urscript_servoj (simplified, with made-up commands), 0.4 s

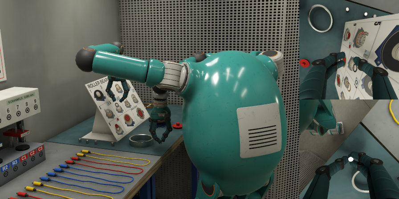R joints 111 -11 -83 90 90 -77 32, 157 230 43, 0 1 -100, -1 100 1, 3, tips 0 -10 146, 12 11 147, -12 9 147. L joints 87 89 -67 111 -77 90 100, 414 341 180, 0 1 -100, 54 84 1, 20, tips 0 19 146, 12 -17 147, -12 -18 147. Torso joints 476. Base. Camera -1209 794 577, 91 -34 -24, -36 -93 -3
right: servoj([1.9304, -0.1962, -1.4456, 1.5671, 1.5709, -1.3420, 0.5617])
right: rq_move(250)
right: set_thumb([0.000, -0.010, 0.146])
right: set_index([0.012, 0.011, 0.147])
right: set_middle([-0.012, 0.009, 0.147])
left: servoj([1.5251, 1.5571, -1.1755, 1.9434, -1.3506, 1.5758, 1.7488])
left: rq_move(215)
left: set_thumb([0.000, 0.019, 0.146])
left: set_index([0.012, -0.017, 0.147])
left: set_middle([-0.012, -0.018, 0.147])
set_torso([0.476])
set_base([0.000, 0.000, 0.0000])

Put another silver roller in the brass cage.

right: servoj([1.9127, -0.0112, -1.4471, 1.5683, 1.6178, -1.3628, 0.3737])
right: rq_move(255)
right: set_thumb([0.000, -0.004, 0.143])
right: set_index([0.012, 0.006, 0.145])
right: set_middle([-0.012, 0.003, 0.145])
left: servoj([1.5293, 1.5611, -1.1719, 1.9467, -1.3486, 1.5783, 1.7502])
left: set_index([0.012, -0.018, 0.147])
left: set_middle([-0.012, -0.019, 0.146])
set_torso([0.475])
set_base([0.000, 0.000, -0.0001])
